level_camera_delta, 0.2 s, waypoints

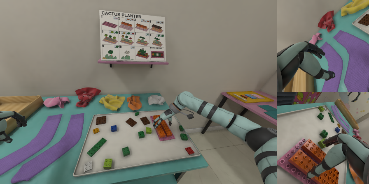R 174 449 377, 0 100 0, -98 0 -20, 81, tips 12 -11 103, 18 89 104, 3 90 105. L -426 319 215, 0 100 0, 33 0 -95, 53, tips 13 -6 104, 18 -72 106, 3 -72 105. Base. Head -15 18. Camera 504, 3 51 86, 100 -6 0

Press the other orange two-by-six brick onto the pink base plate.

R503501501500500500500t500501500i500499500m500500500 L500500500500500500501t500499500i500499500m500500500 B500500500 E500500
